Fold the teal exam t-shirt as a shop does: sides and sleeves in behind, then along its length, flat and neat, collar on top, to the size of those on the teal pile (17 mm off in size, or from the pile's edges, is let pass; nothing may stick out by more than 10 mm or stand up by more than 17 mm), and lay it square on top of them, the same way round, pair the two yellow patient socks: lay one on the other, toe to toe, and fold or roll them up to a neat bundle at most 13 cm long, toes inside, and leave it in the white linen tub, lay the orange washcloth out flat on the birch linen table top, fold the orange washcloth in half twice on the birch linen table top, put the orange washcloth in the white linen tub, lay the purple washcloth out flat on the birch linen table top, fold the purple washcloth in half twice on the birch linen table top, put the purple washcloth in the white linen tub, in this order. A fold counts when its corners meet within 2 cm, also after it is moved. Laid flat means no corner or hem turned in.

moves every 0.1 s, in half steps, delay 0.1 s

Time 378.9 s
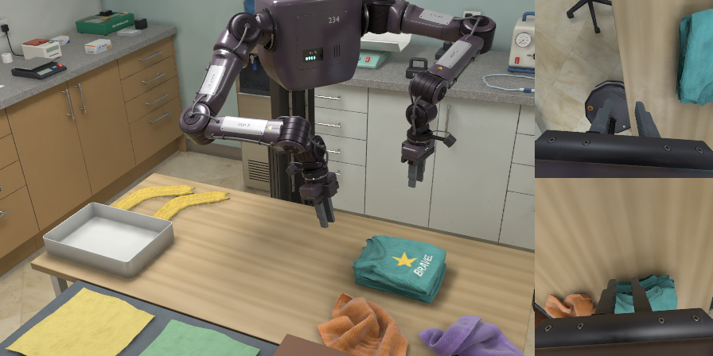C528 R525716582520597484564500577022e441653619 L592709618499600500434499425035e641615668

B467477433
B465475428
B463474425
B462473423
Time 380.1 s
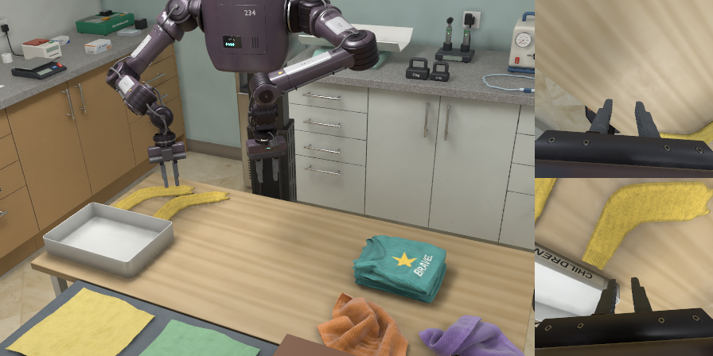C528 R410716648506597475598500521022e368653729 L485708635500600500402500482035e555615644

B478484453
L505500498 B482486462
B486489472
B491493481
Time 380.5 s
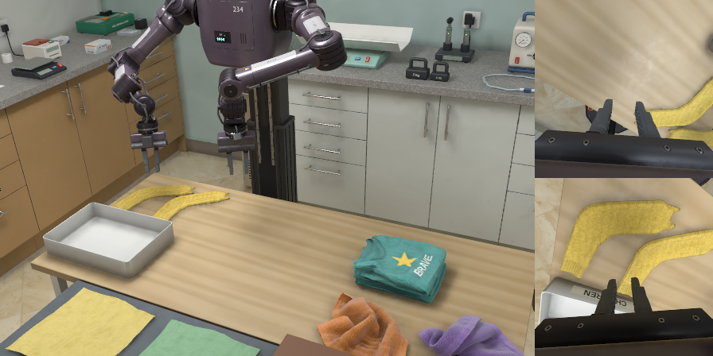C528 R393716672502597474600500507022e363653758 L465708648500600500400500497035e534615646

B496497490
hold
hold
hold
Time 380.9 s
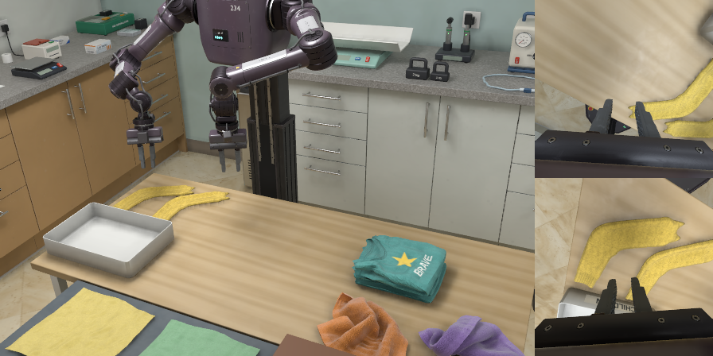C528 R389716679501597474600500503022e362653765 L460708651500600500400500501035e530615647

hold
hold
hold
hold
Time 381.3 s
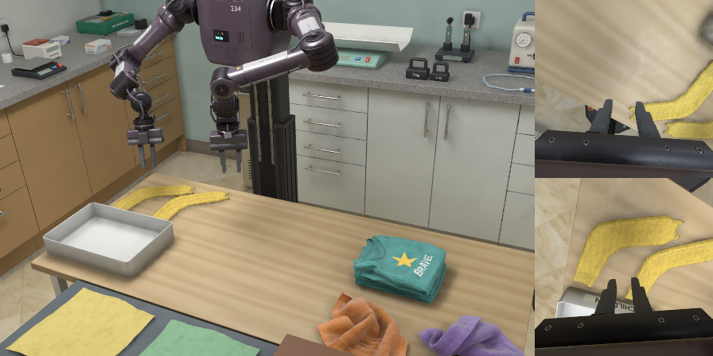C528 R389716678501597474600500503022e362653765 L461709651500600500400500500035e530615647

hold
hold
R500498500500498500512 L498498504
R492498499502492501500e492488488 L486500518e477494497
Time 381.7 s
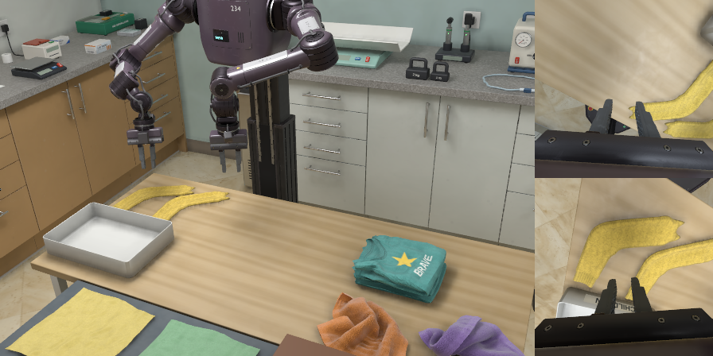C528 R389716678501597474600500503022e362653765 L461709651500600500400500500035e530615647

R483500495504484502500e485476480 L469502530e459488495
R474500489504478502500e483470473 L457504538e445496496
R471500485506476501500e485468469 L451506542500498500500e442508499
R471502485508472501500e487466466 L447510547e436514502
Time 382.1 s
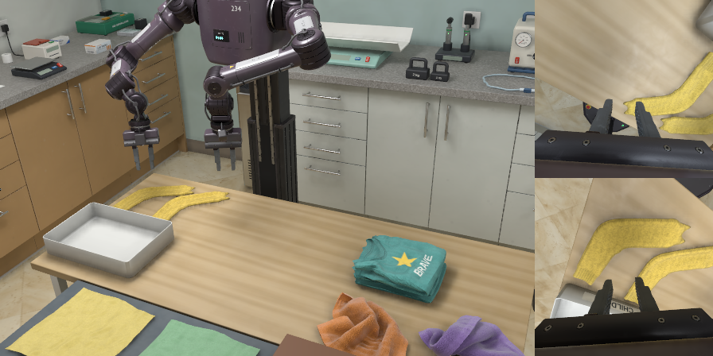C528 R386716676503597477599501514034e359648763 L455709656500600500400500500035e522614646

R471502485507470503500e489468465 L443512550500498500500
R470504485507468503500e493470462 L443516551
R470504485507466503500e497468457 L443516551
R471506485507466503500e500468456 L441520551499498502500
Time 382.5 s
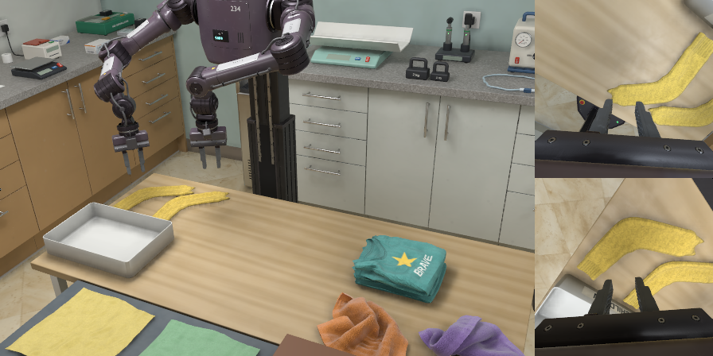C528 R380717673505598482594501533034e357641755 L444712665500600500400500499035e508617648

R473510486507466505500e504474456 L442522549
R473514486508468506500e511482455 L445526546
R475518487508468508500e516490454 L447530542500500500500
R479524489508470508500 L451534537
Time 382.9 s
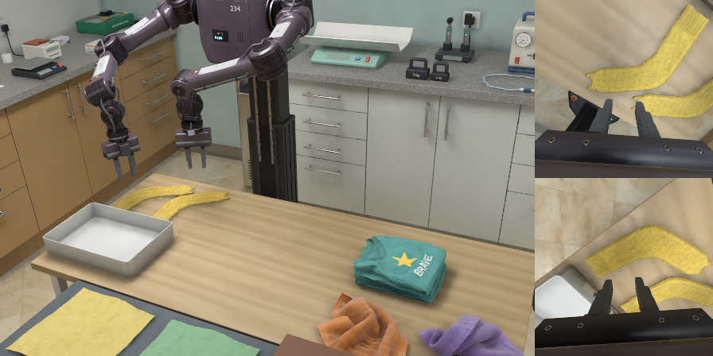C528 R372720669506599491581500559034e357635747 L429717677500600500400500498035e493622653

R481528489506472507500 L454534535
R482526490506474507500 L459534530
R485526494506476507500 L464534528
R492524494504480506500 L470530524
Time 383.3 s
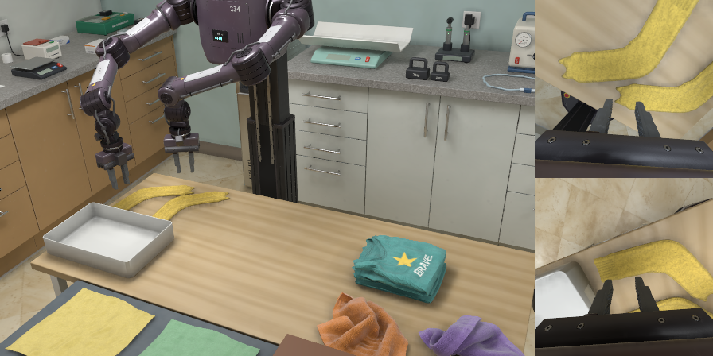C528 R367726667503600497566500575034e361635739 L417725685500600500400500498035e481628660

R493520495503484503500 L475524517
R496510498501490503500 L487514510
hold
hold
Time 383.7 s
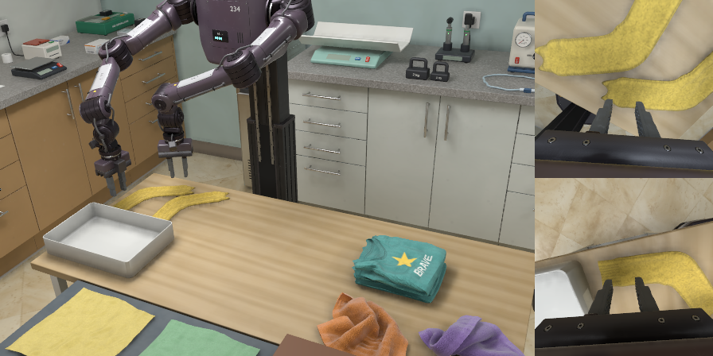C528 R364731665500600500556500583034e364635735 L412731689500600500400500498035e475631666

hold
hold
L502498501
R504498502 L503498499
hold
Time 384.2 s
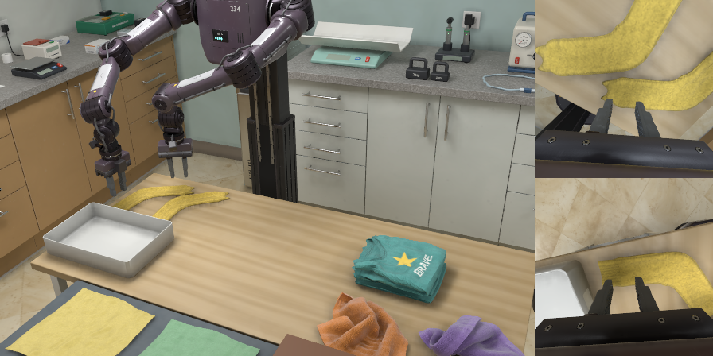C528 R364731665500600500556500583034e364635735 L412731689500600500400500498035e475631666

L504498500
hold
hold
R504498502
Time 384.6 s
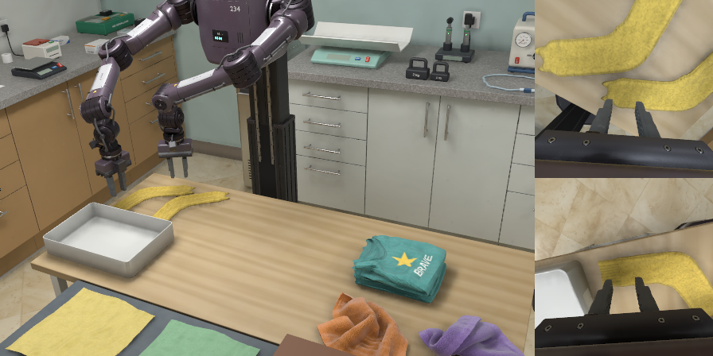C528 R365731665500600500556500583034e364635735 L412731688500600500400500498035e475631665

R504504502 L504504502
R504512500 L504514502
R504522500 L504522502
R504528500 L502528501
R502532501 L503532499
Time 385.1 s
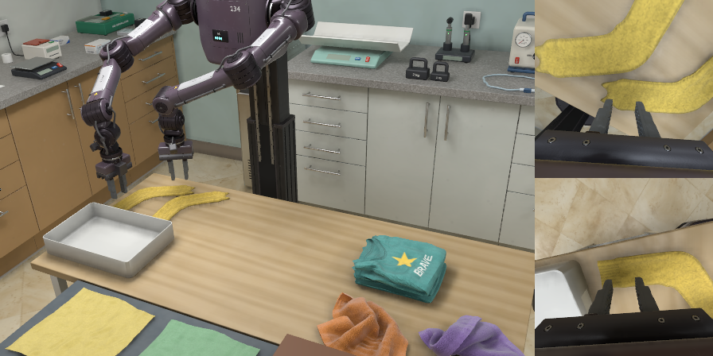C528 R365734665500600500556500583034e365637734 L412734688500600500400500498035e475632666

R503532499500500500500 L504534500
R504530500 L504530502
R504524500 L502524501
R503516503 L504516500
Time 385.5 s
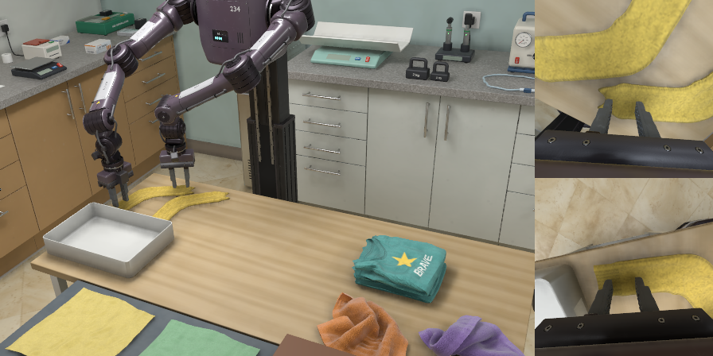C528 R365742664500600500556500583034e369640731 L412741688500600500400500498035e474636669

L504508500
hold
hold
hold
R502498501
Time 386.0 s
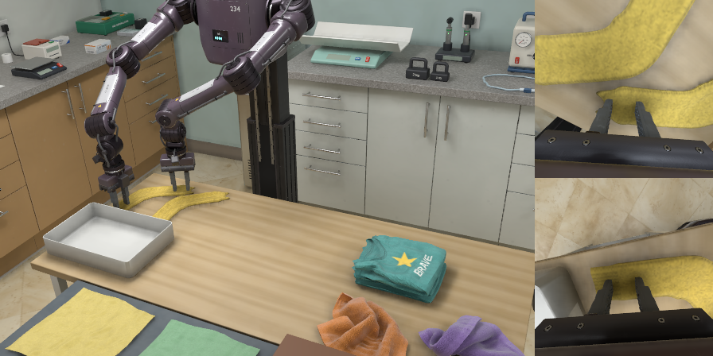C528 R365744664500600500556500583034e370641731 L412744688500600500400500498035e474637670

R502502501 L504500502
R504504502
R505504504 L502502501
R503504503
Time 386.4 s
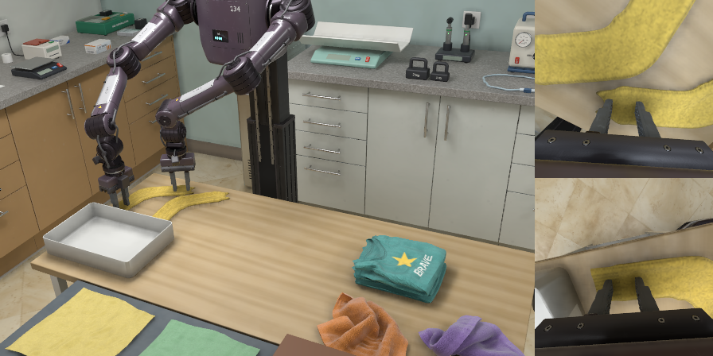C528 R365745664500600500556500583034e371641730 L412744688500600500400500498035e474638670

R501504503
R503504503 L504500502
hold
L503502499
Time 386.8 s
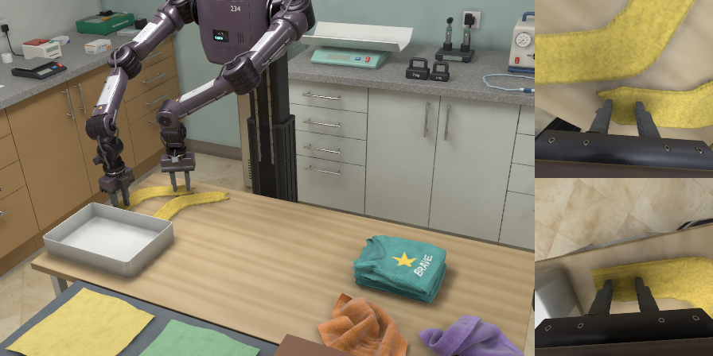C528 R365745664500600500556500583034e371641730 L412745688500600500400500498035e474638670

hold
L502502501
hold
hold
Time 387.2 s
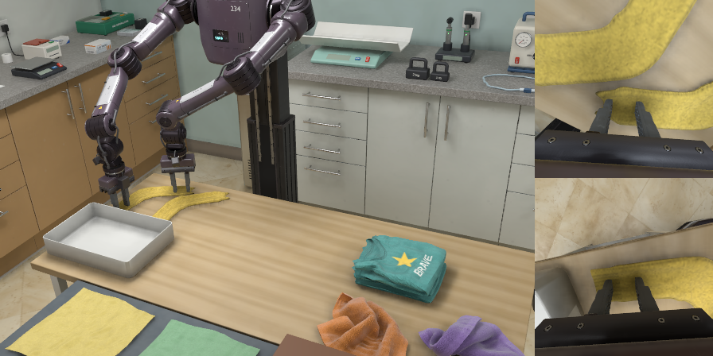C528 R365745664500600500556500583034e372641730 L412745688500600500400500498034e474638670

hold
R503504503500500500495 L500500500500500500495
R504504506 L497502501
R507504509 L497502501
R509504510 L496500500
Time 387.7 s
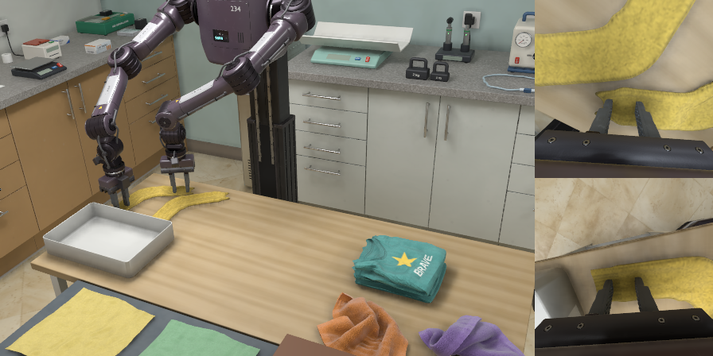C528 R365745664500600500556500583029e371641730 L412746688500600500400500498034e473638671

R507504509502500501495 L495502502
R509504510 L495502502500500500495
R509504510500500500495 L497502501
R508504512 L497502501500500500495
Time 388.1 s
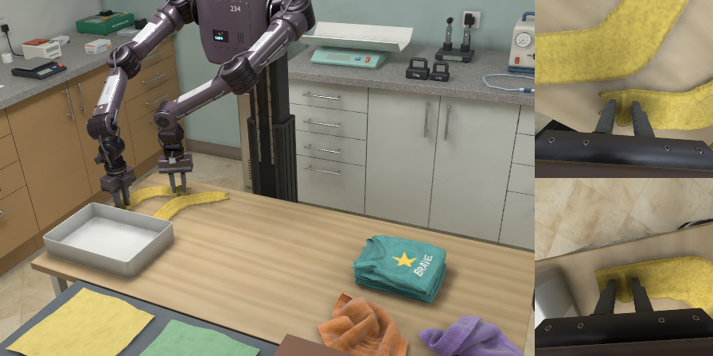C528 R366745666500600500556500583019e371641731 L410746688500600500400500498024e472638672

R508506512501500498495 L496504500
R508504512 L496504500500500500495
R507506509502500501496 L497502501
L500502500500500500495
